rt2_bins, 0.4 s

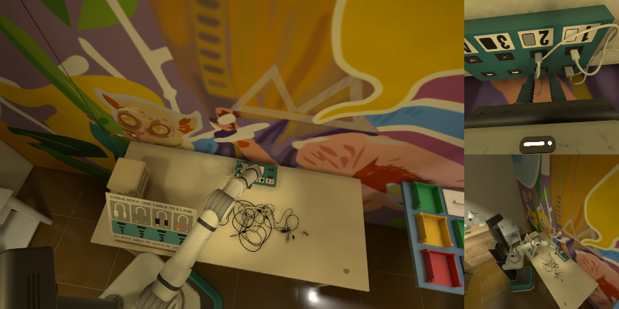R 839 113 811, 49 28 -83, -49 87 0, 25. Base. Camera 173 -166 2194, 41 26 -87, 62 -78 6

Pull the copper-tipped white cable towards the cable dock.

0 103 108 150 134 162 102 196 128 128 128
